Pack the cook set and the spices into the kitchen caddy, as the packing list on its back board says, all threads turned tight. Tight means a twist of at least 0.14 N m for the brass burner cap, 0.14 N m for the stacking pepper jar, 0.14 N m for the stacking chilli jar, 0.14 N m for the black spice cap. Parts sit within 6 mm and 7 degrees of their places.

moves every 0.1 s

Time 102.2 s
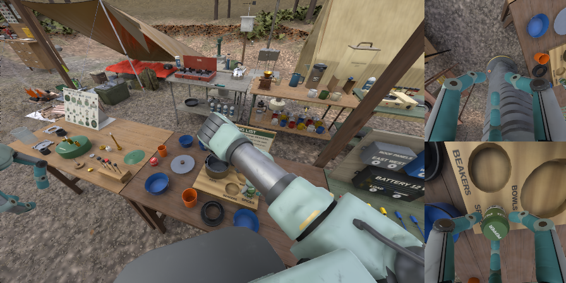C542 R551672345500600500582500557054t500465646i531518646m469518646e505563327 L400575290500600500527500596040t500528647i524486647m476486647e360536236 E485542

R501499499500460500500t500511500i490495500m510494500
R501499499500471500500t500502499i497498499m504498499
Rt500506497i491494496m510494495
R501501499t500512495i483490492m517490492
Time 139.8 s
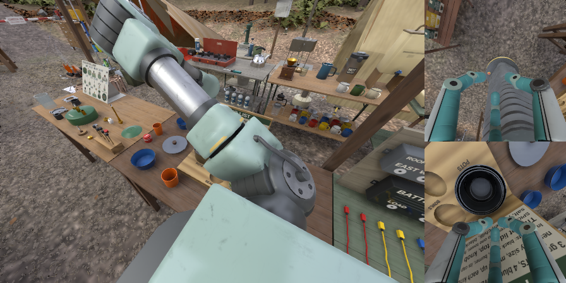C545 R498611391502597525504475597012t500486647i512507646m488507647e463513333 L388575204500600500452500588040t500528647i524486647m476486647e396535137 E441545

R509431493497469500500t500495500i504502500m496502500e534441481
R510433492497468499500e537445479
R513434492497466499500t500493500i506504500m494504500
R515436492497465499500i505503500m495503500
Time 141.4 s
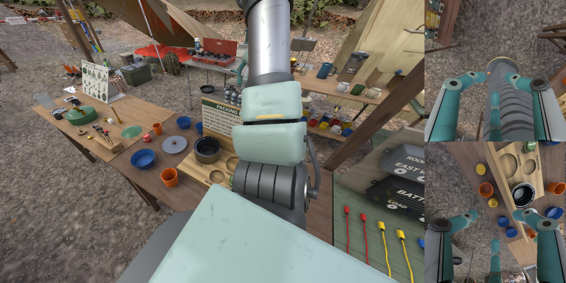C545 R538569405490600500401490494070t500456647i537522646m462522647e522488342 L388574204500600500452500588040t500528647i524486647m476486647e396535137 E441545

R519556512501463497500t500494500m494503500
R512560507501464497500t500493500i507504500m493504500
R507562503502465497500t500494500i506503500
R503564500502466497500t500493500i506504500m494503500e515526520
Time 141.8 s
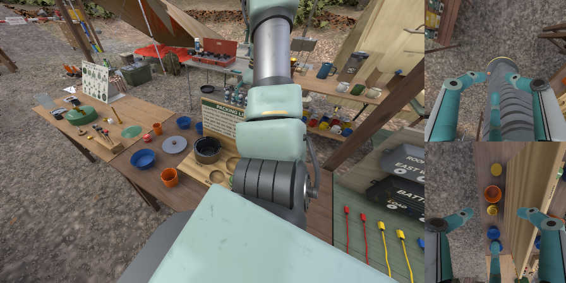C545 R544593409495600497415494448089t500447647i546526647m455526647e529497351 L388574204500600500452500588040t500528647i524486647m476486647e396535137 E441545

R501565499502467498500
R501566498502468498500
R501566498503470498500m499501500
R500566498503472498500
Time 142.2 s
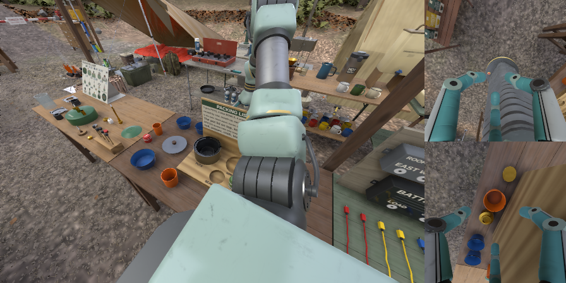C545 R544616409499600498440498420096t500444647i548528647m451528647e534508358 L388574204500600500452500588040t500528647i524486647m476486647e396535137 E441545

R499561498502476499500
R500553498502481499500
R501543499502486500500
R501535499502489500500e509527510
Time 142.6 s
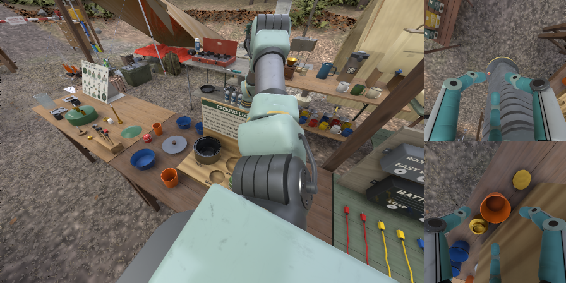C545 R544633409500600499458499409096t500444647i548528647m451528647e538520364 L388574204500600500452500588040t500528647i524486647m476486647e396535137 E441545

R501524498501493500500
R500513498501496500500
hold
hold
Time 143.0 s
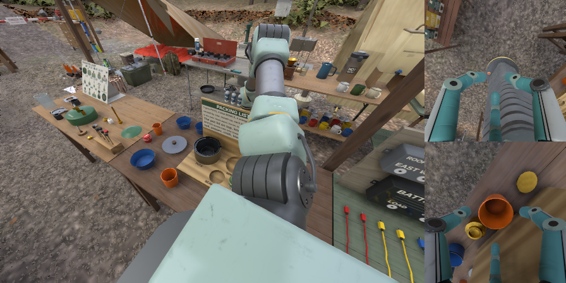C545 R544640409500600500464500407096t500444647i548528647m451528647e539525365 L388574204500600500452500588040t500528647i524486647m476486647e396535137 E441545

hold
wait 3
R500497498
hold
hold
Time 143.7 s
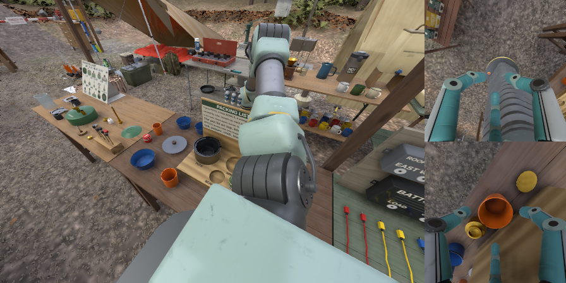C545 R544639408500600500464500407096t500444647i548528647m451528647e539524365 L388574204500600500452500588040t500528647i524486647m476486647e396535137 E441545

hold
R500504498
R500511498499499500500
R501520498
R501526498
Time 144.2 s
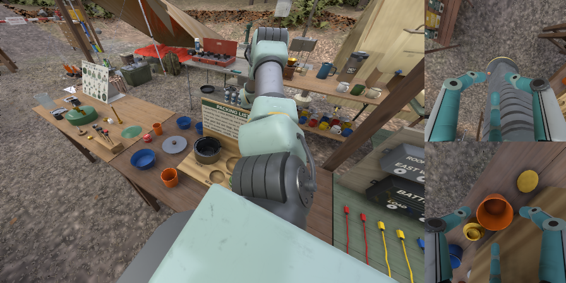C545 R544642408500600500465500406096t500444647i548528647m451528647e539527366 L388574204500600500452500588040t500528647i524486647m476486647e396535137 E441545

R501525499
R501521499
R501515499
R500511498
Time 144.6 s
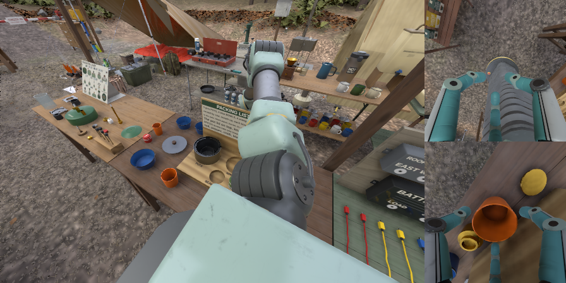C545 R544651408500600499465499406096t500444647i548528647m451528647e540534368 L388574204500600500452500588040t500528647i524486647m476486647e396535137 E441545

R500506498
hold
hold
Rt500504500i496498500m503498500
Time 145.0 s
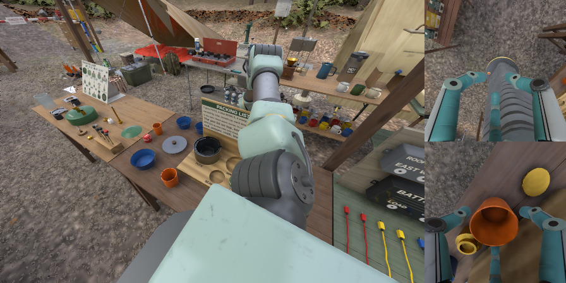C545 R544653408500600499465500406096t500444647i548528647m451528647e540536369 L388574204500600500452500588040t500528647i524486647m476486647e396535137 E441545

Rt500512500i490494500m510494500
Ri490494500
Rt500510500i491495500m509495500
Rt500500499i499499500m501499500
Rt500503499i495496499m505497499
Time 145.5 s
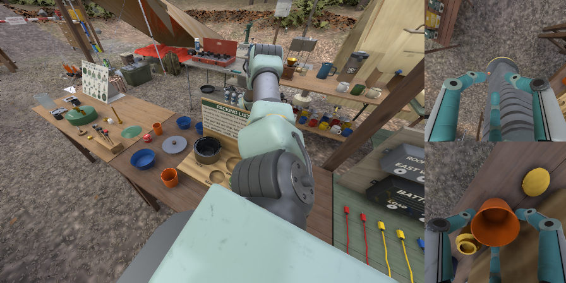C545 R544653408500600500465500406079t500453647i541524647m458524647e540536369 L388574204500600500452500588040t500528647i524486647m476486647e396535137 E441545

Rt500507499i490493498m510494498
Rt500510499i488493498m512493498
Rm511494498
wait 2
R500492499
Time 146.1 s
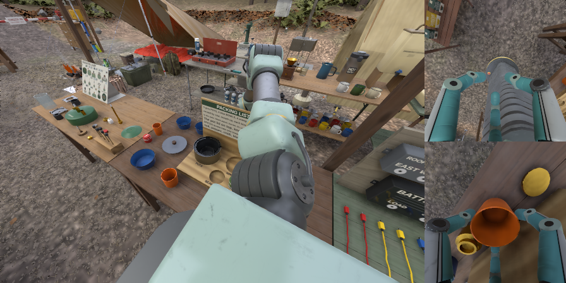C545 R544653408500600499465500406077t500453647i541523646m460523647e540536368 L388574204500600500452500588040t500528647i524486647m476486647e396535137 E441545

R500484499501501500500
R500471499501503500500
R501460498500506500500
R501446498500510500500
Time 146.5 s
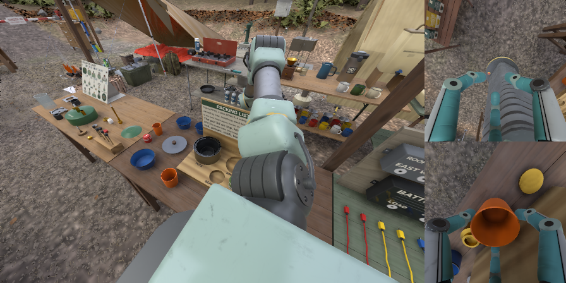C545 R544646408500600500462500407077t500453647i541523646m460523647e539529367 L388574204500600500452500588040t500528647i524486647m476486647e396535136 E441545

R501436499500514500500e492454484
R501428499500517500500
R502425499500520500500
R502423498499522500500
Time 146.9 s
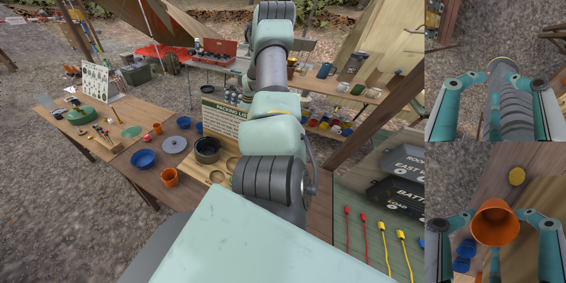C545 R544626408500600500448500414077t500453647i541523646m460523647e536512360 L388574204500600500452500588040t500528647i524486647m476486647e396535137 E441545

R501423498500523500500
R500424498500525500500
R499425497500526500500e481465475
R498426494499527500500
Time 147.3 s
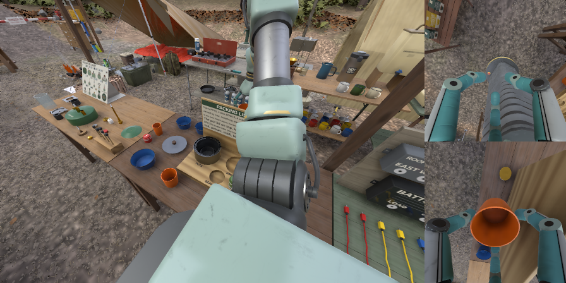C545 R544597408500600501424500435077t500453647i541523646m460523647e530498352 L388574204500600500452500588040t500528647i524486647m476486647e396535137 E441545

R496427490499527500500
R492430483500528500500
R487434476500528501500
R480444465500529501500e466470462
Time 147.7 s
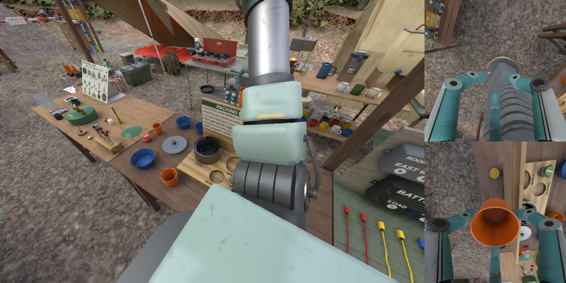C545 R542576405500600500408500460077t500453647i541523646m460523647e521487341 L388574204500600500452500588040t500528647i524486647m476486647e396535137 E441545

R474455455500529500500e461472457
R469470447499530500500
R466483442499530500500
R465497440499530501500
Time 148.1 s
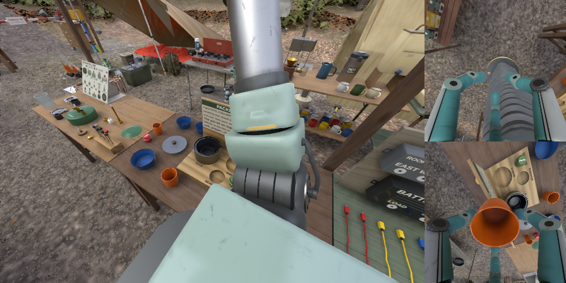C545 R532561387500600501400500499077t500453647i541523646m460523647e506478326 L388574204500600500452500588040t500528647i524486647m476486647e396535137 E441545

R465508441500529500500m510493498e444496458
R467521443500529500500e445503463
R469530446499529500500e447511470
R472541452499529501500e448519482
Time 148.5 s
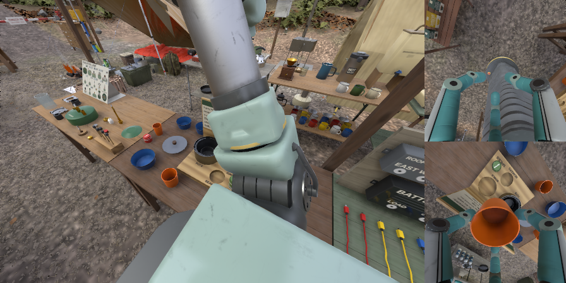C545 R520567368500600501406500533077t500453647i540524646m459523646e488478313 L388575204500600500452500588040t500528647i524486647m476486647e396535137 E441545

R475550459499529501500e451526492
R480558466499528501500e456531505
R484563473499528500500e461536515
R489567479500527500500
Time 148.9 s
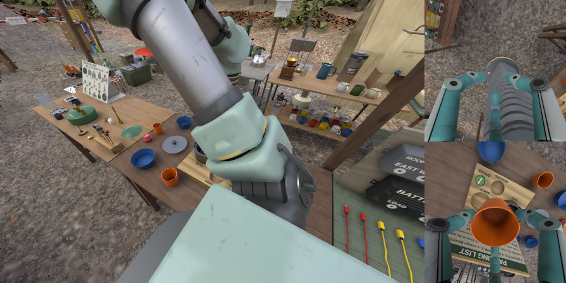C545 R511586355500600500422499563077t500453647i540524646m459523646e472488313 L388575204500600500452500588040t500528647i524486647m476486647e396535137 E441545

R492569484500526500500
R494572487500524500500
R496572490500523501500e475562540
R497572493500521501500e479566539
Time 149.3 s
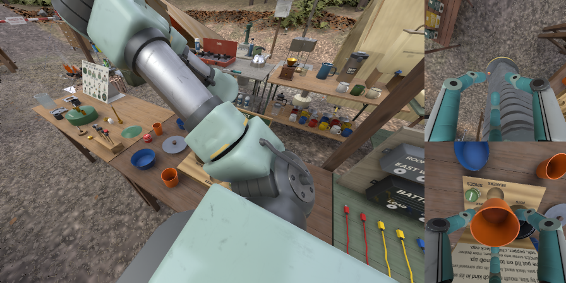C545 R508610350500600500444500583077t500453647i540524646m459523646e462506325 L388574204500600500452500588040t500528647i524486647m476486647e396535137 E441545

R499569496500519501500e482568534
R500561498501516500500e485564525
R500552499501512500500
R500541499501509500500
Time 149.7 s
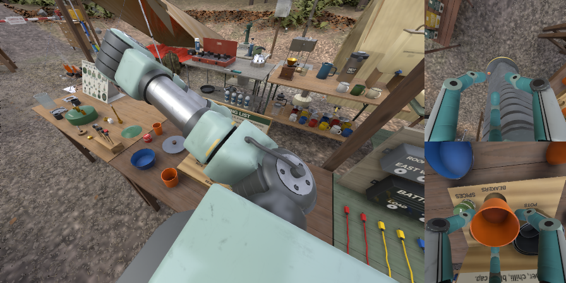C545 R508630349500600500460500592077t500453647i540524646m459523646e457528335 L388574204500600500452500588040t500528647i524486647m476486647e396535137 E441545

R501532499500507501500
R501520499i489492498
hold
hold
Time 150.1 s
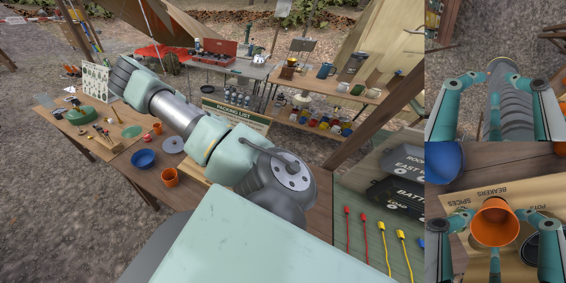C545 R507641348500600500467500595077t500453647i540523646m459523646e456538337 L388574204500600500452500588040t500528647i524486647m476486647e396535137 E441545

hold
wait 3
R502499501
hold
hold
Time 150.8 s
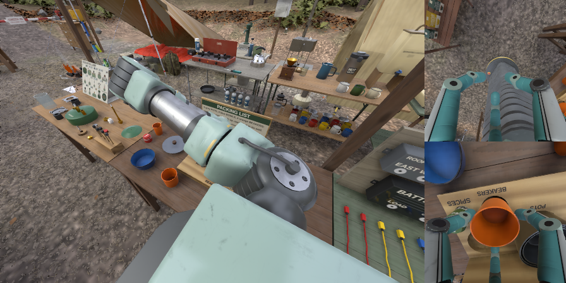C545 R508641349500600500467500595077t500453647i541523646m459523646e456538337 L388574204500600500452500588040t500528647i524486647m476486647e396535137 E441545

hold
R502507501
R503514502
R503520502
R502520501e498520503
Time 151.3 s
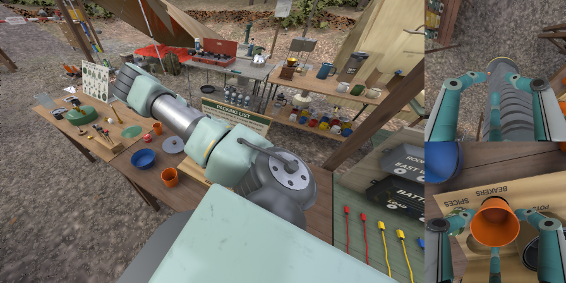C545 R508644349500600500467500594077t500453647i541523646m459523646e456542339 L388574204500600500452500588040t500528647i524486647m476486647e396535137 E441545

R501516500e498517501
R501511500e498511500
R501506499e498507499
Re499503499
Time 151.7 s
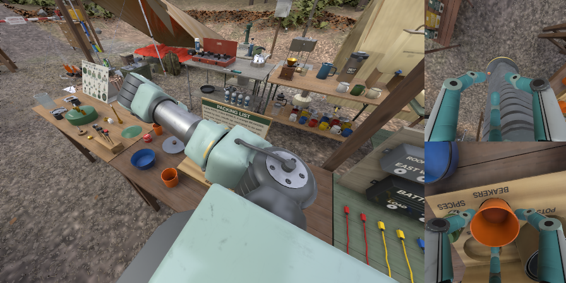C545 R508650349500600500467500595077t500453647i541523646m459523646e455547339 L388574204500600500452500588040t500528647i524486647m476486647e396535137 E441545

hold
hold
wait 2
Rt500505499i495496499m505496499
Rt500499500i500500501m500500501
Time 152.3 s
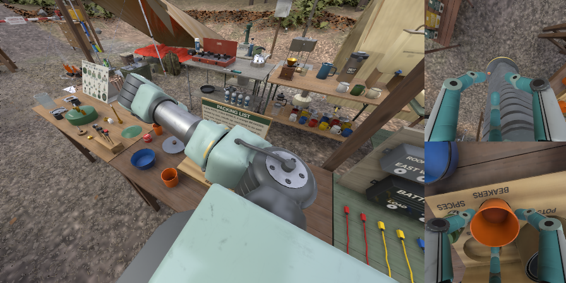C545 R508650349500600500467500595078t500452646i541523646m459523646e455547339 L388574204500600500452500588040t500528647i524486647m476486647e396535137 E441545

Rt500499500i501501500m499501500
Rt500498500i502501500m498501500
Rt500497500i503502500m497502500
Rt500494500i505503500m495503500
hold
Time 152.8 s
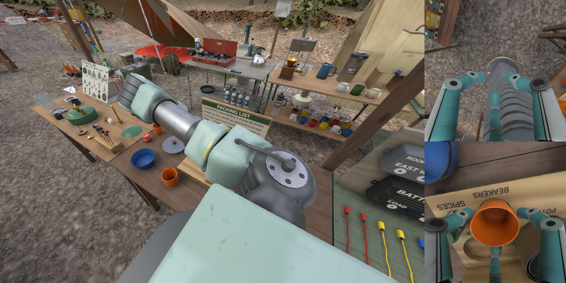C545 R508650349500600500467500595087t500448647i544525647m455525647e455547339 L388574204500600500452500588040t500528647i524486647m476486647e396535137 E441545

Rt500497500
hold
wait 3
R501494500
R501487500
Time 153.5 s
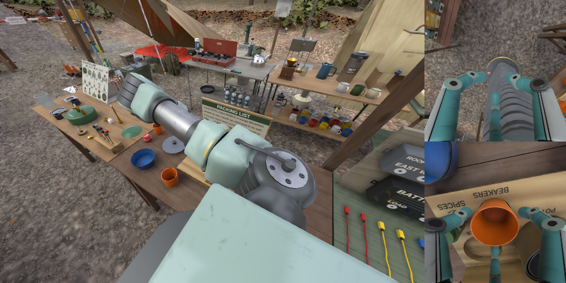C545 R508650349500600500467500595092t500445647i547527647m453527647e455547339 L388574204500600500452500588040t500528647i524486647m476486647e396535137 E441545

R501475500t500509500i493496500m507496500
R502463500t500512500i490494500m510494500e502461493
R502454500t500512500i490494500m510494500e504450490
R502451500500500499500t500501500i498499500m502500500e506446486
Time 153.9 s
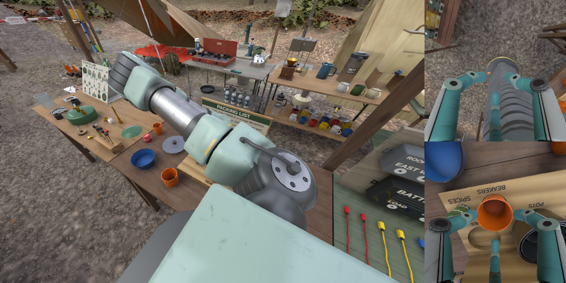C545 R508637349500600500467499594070t500457647i538522647m462521647e456535337 L388574204500600500452500588040t500528647i524486647m476486647e396535137 E441545

R502456499t500505499i494497499m506497499
R501464499t500504500i497498500m503498500
R501476500t500505500i496498500m504497500
Rt500502500i497498500m503498500
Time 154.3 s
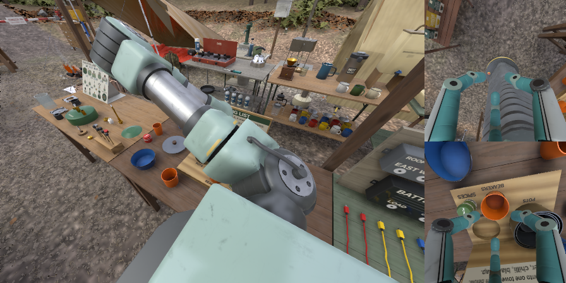C545 R508626349500600500467500594062t500461646i534520646m466519647e458521333 L388575204500600500452500588040t500528647i524486647m476486647e396535137 E441545

Rt500505499i492496498m508496498
Rt500502500i498499500m502499500
Rt500500501i501501501m499501501
Rt500498501m497502501
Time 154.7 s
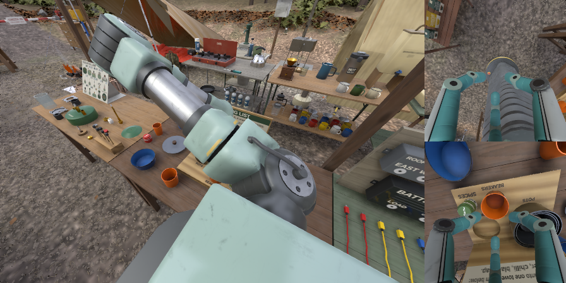C545 R508625349501600500467500595057t500463647i532518647m468518647e458520332 L388575204500600500452500588040t500528647i524486647m476486647e396535137 E441545

B501500500
B507499500
R501499500 B519498500
B531498501
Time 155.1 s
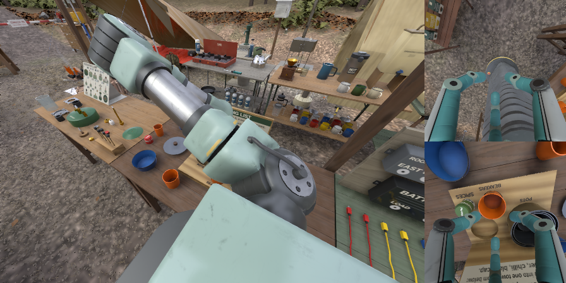C545 R507625350500600501467499595059t500462647i532519647m467519647e457520333 L387574204500600500452499588040t500528647i524486647m476486647e395535138 E441545

R497501504499500500500 B539497501
R496501503 B541497501
B538497500
B529498500
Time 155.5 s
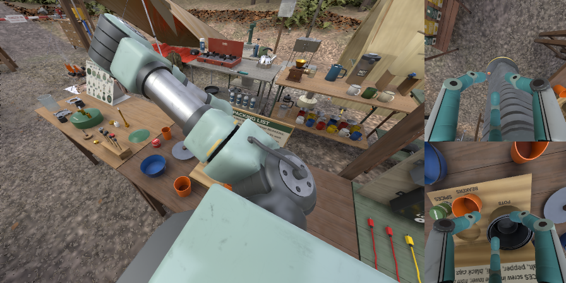C545 R508626349501600499467501594059t500462647i532519647m467519647e462520330 L388575204501600499452501588040t500528647i524486647m476486647e399535135 E441545

B516498500
hold
hold
hold
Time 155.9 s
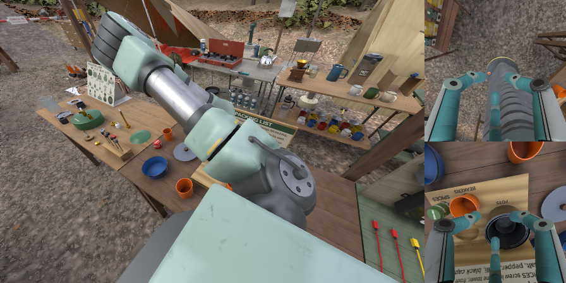C545 R509625349500600500468500595059t500462647i532519647m467519647e460520333 L389574203500600500452500588040t500528647i524486647m476486647e397535136 E441545

hold
hold
hold
hold
